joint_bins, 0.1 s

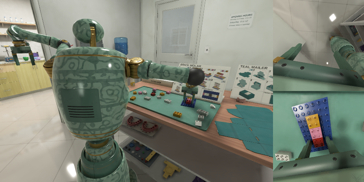R joints 116 112 -113 99 -126 96 -15, 284 -625 31, 0 -1 -100, -41 -91 1, 48. L joints 124 12 63 99 13 136 8, 252 579 335, 0 0 -100, 0 -100 0, 110. Torso joints 245. Base. Camera -642 -295 453, 94 7 -34, 7 -100 -2

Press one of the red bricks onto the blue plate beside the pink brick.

128 128 128 127 128 128 128 111 128 128 128 128 128 128 128 255 128 128 128 128
